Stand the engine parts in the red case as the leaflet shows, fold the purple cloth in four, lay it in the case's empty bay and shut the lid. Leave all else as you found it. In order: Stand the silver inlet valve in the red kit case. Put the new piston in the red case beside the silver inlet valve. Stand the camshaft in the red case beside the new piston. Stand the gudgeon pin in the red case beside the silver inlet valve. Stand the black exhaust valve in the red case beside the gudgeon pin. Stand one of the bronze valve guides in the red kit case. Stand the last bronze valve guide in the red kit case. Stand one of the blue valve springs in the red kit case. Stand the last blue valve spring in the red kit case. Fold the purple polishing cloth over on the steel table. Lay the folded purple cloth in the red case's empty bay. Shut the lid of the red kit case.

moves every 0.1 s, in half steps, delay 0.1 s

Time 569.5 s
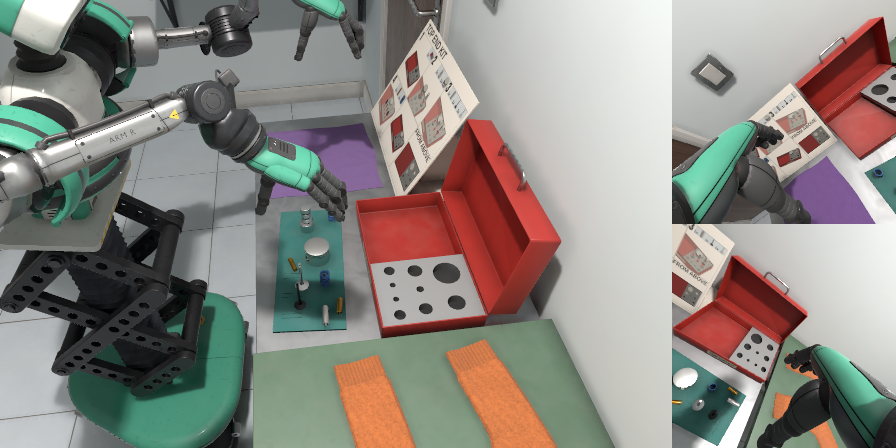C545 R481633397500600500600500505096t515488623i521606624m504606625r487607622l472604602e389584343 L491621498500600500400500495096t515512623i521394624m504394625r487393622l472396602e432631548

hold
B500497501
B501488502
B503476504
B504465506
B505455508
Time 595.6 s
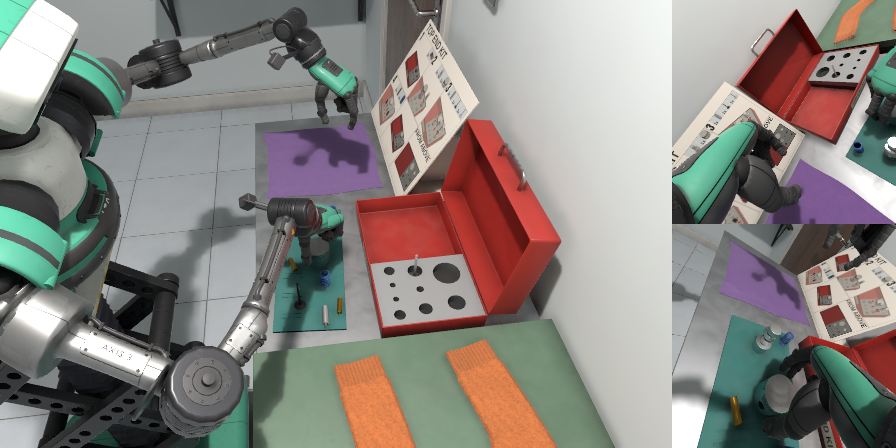C545 R482698438501600500539500592063t515506625i524586626m507583626r490540566l479539559e450652333 L495660496500600501409500540028t515483625i515423626m506457574r490460566l479461560e397640528

Rt500503500m500495500
Rt500503500i500496500m500494500
Rt500504500i500496500m500494500
Ri500496500m500499500
Rt500504500i500495500
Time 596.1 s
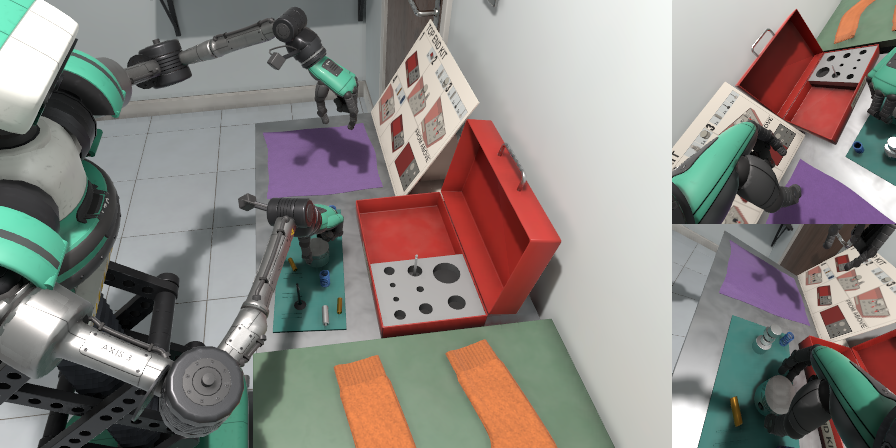C545 R482698438501600500539499592053t515511625i524581626m507576626r490540566l479539559e450652333 L495660496500600501409500540028t515483625i515423626m506457574r490460566l479461560e397640528

Rt500499500i500494500
Ri500494500
Ri500494500
Rt500506499i499497499m500497499
Rt501515498i499495498m499493498r500501498l500501498
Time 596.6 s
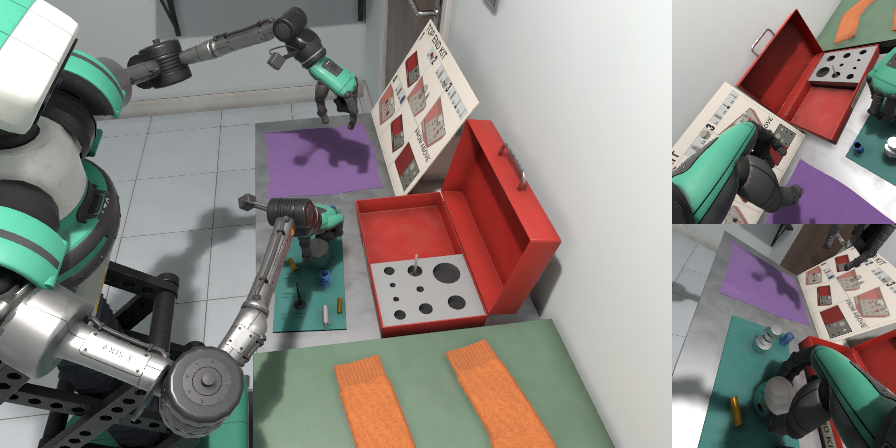C545 R482698438501600500539499592050t515511625i524574626m507577626r490540566l479539559e450652333 L495660496500600501409500540028t515483625i515423626m506457574r490460566l479461560e397640528

Rt501522497i499492498m499490497r500500497l501500497
Rt502521497i499489498l501501497
Rt501521497i499488498m500490498r500500497l501501498
Ri499487498r500500497l501501498
R500498498l500500498
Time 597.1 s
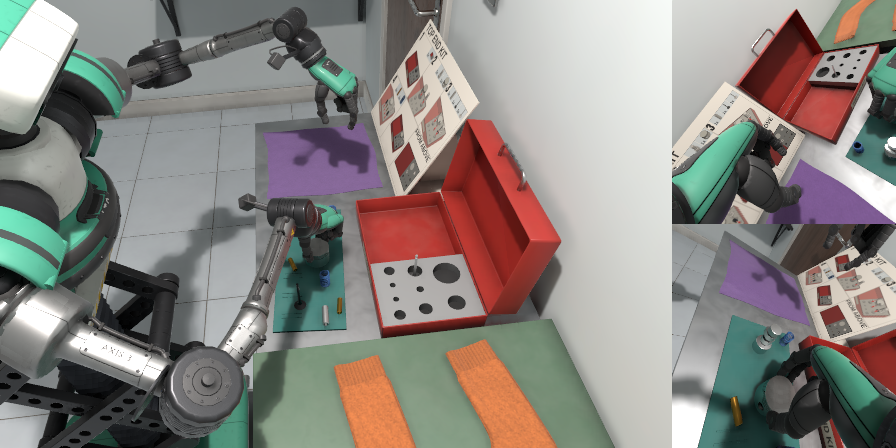C545 R482698438501600500539499592045t515514624i524574625m506574625r490540563l479540556e450652333 L495660496500600501409500540028t515483625i515423626m506457574r490460566l479461560e397640528

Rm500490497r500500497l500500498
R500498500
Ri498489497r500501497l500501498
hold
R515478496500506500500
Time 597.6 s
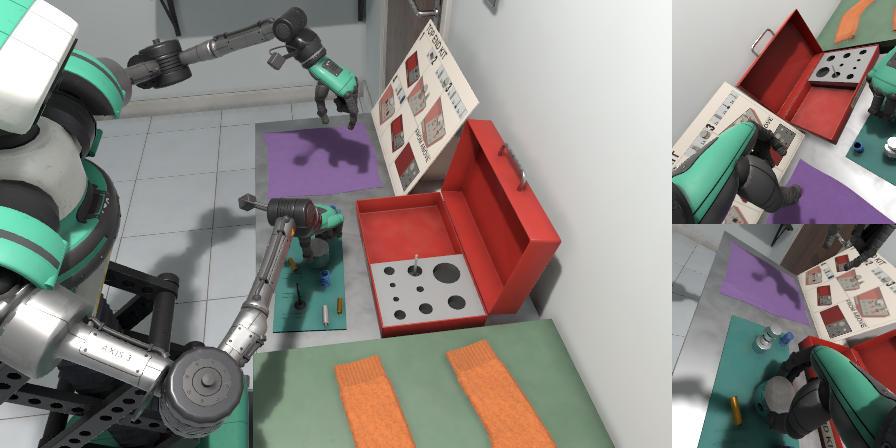C545 R482698438501600500539499592044t515514624i524573626m506573625r490540559l479540553e450652333 L495660496500600501409500540028t515483625i515423626m506457574r490460566l479461560e397640528

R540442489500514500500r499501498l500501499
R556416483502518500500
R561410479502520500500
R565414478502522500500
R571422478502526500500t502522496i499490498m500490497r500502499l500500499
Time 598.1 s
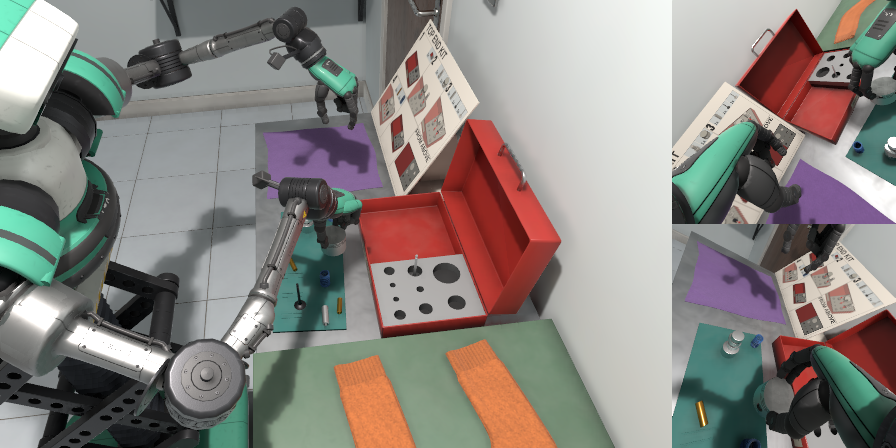C545 R492683435501600501550499586041t515516624i524571625m506572625r490542556l478542551e453646333 L495660496500600501409500540028t515483625i515423626m506457574r490460566l479461560e397640528

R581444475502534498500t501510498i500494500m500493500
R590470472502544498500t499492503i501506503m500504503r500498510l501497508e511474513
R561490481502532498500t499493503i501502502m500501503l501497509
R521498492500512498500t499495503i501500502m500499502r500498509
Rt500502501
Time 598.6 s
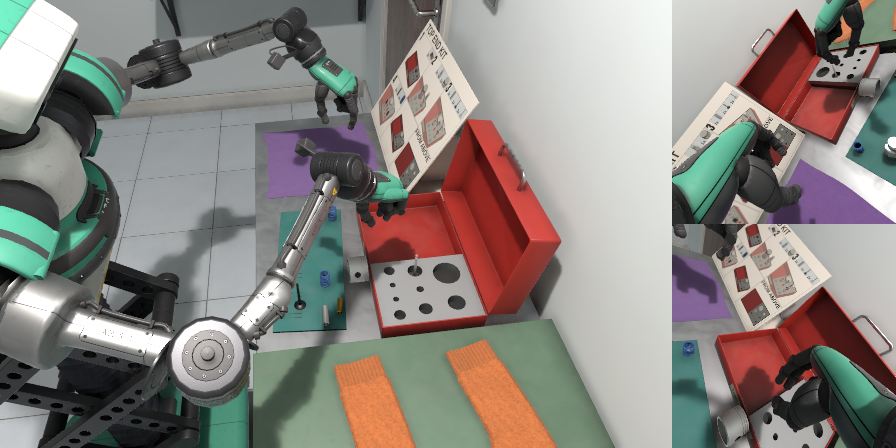C545 R513670429502600503574497567019t515531623i523565625m506565625r490540563l479539557e456638336 L495660496500600501409500540028t515483625i515423626m506457574r490460566l479461560e397640528

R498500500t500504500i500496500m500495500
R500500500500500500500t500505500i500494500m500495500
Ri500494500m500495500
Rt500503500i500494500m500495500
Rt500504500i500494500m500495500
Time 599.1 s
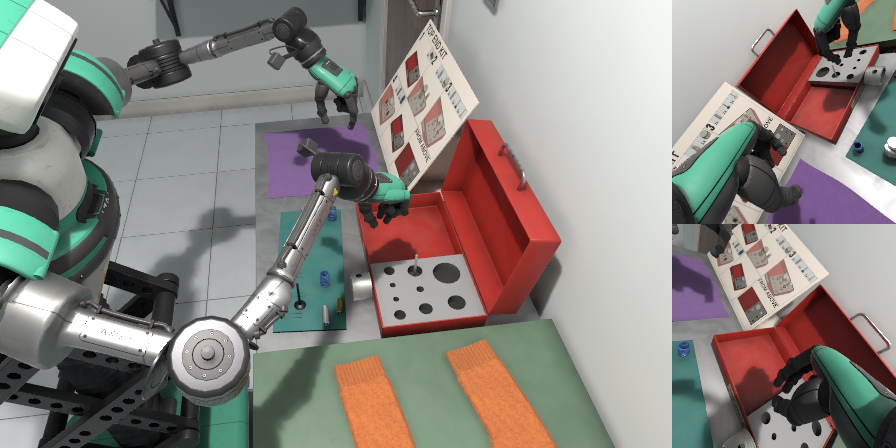C545 R513670429502600503574497567007t515535624i524557626m506557625r490540566l479539560e456639336 L495660496500600501409500540028t515483625i515423626m506457574r490460566l479461560e397640528

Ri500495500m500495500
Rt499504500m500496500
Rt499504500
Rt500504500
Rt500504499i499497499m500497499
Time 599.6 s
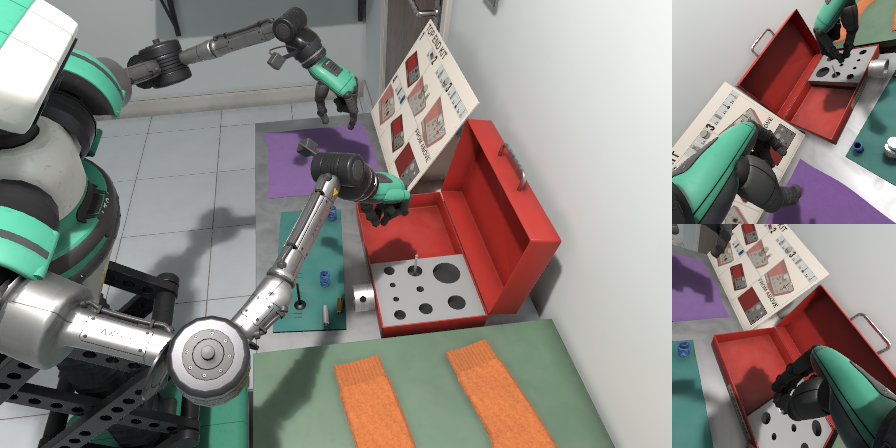C545 R513670429502600503574497567000t515540624i524551626m506551625r490540566l479539560e456639336 L495660496500600501409500540028t515483625i515423626m506457574r490460566l479461560e397640528

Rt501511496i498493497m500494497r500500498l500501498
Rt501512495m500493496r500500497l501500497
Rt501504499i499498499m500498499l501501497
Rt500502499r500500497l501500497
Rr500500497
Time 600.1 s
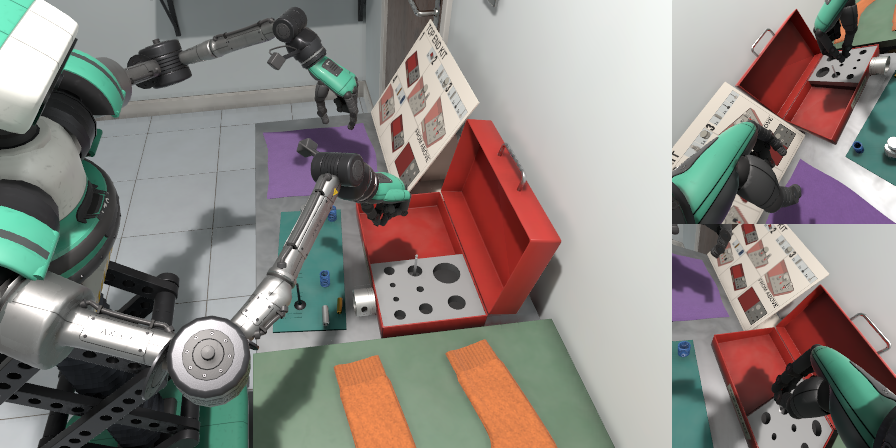C545 R513670429502600503574497567000t515542624i524550625m507550625r490540564l479539557e456639336 L495660496500600501409500540028t515483625i515423626m506457574r490460566l479461560e397640528

R498500498500498500500i500498499l500500498
R492514481500478502500t500496501i501505501m500506501r500500499l500501500
R487534458500452504500t500480502i503521503m501521502r500500502l500500502
R482544446500440504500t501470501i503535501m501532501r500501504l500500503
R483546444500436504500t500467500i500530500m500531500l500500503
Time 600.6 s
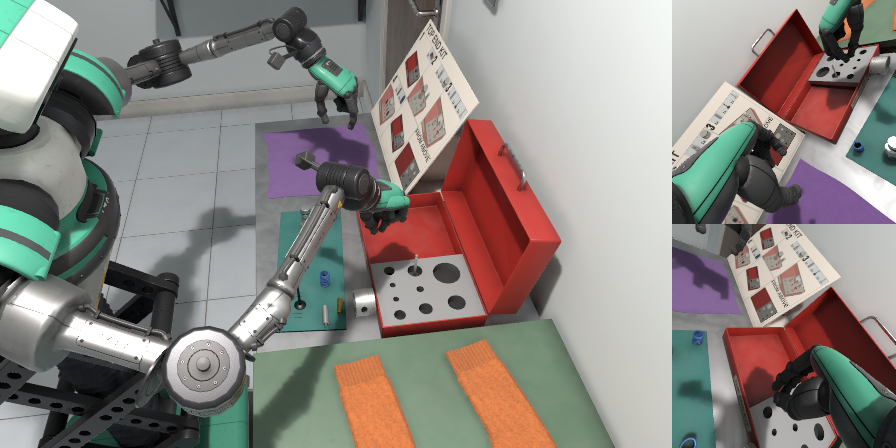C545 R511674425500600502562498579005t515537625i525556626m507556626r490540561l479540555e454640332 L495660496500600501409500540028t515483625i515423626m506457574r490460566l479461560e397640528

R482546446499434506500i498518498m499521498r500500502l500500502
R482546448501434506500i498510498m499511499r500500502l500500502
R482546448499436506500t500496499i499505499
R482546446499438506500m500502500r500500501
R486532464500456504500
